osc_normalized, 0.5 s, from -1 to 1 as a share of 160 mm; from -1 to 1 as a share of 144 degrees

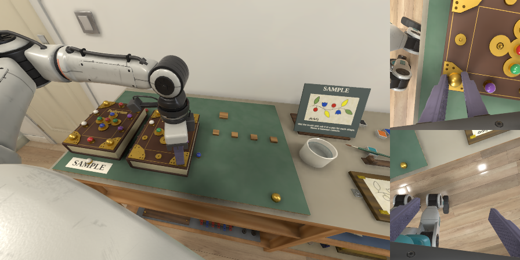R 311 -309 295, 0 0 -100, -17 -98 0, 128. L 353 198 86, -1 0 -100, 82 57 0, 25. Base. Head 27 46. Camera 142 37 475, 62 32 -72, 46 -89 0

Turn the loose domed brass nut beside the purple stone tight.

[0.000, 0.000, 0.000, 0.000, 0.000, 0.000, -1.00, -0.002, -0.001, 0.001, 0.000, 0.000, 0.161, 0.46, 0.000, 0.000, 0.000, 0.000, 0.000]
